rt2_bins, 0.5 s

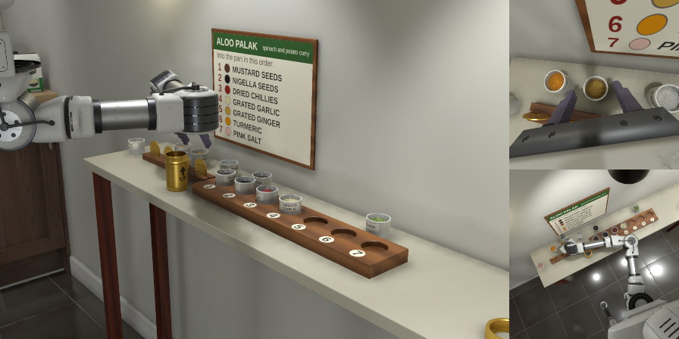R 787 303 75, 51 26 -82, 46 -89 0, 68. Camera 27 -1226 536, 51 81 -31, 85 -53 0

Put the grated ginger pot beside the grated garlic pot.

0 135 131 118 128 128 128 97
